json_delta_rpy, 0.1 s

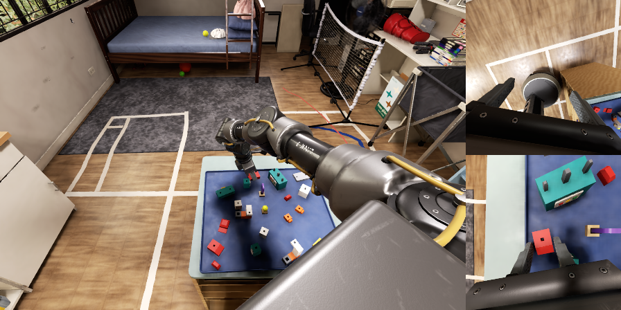R 575 -458 31, -11 -32 -94, -95 32 0, 41. L 400 320 299, 0 -1 -100, 48 -88 1, 110. Base. Camera 118 -45 778, 58 -39 -72, -56 -83 0

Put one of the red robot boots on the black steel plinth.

{"right": {"position": {"x": -0.2, "y": -0.1, "z": -1.0}}}
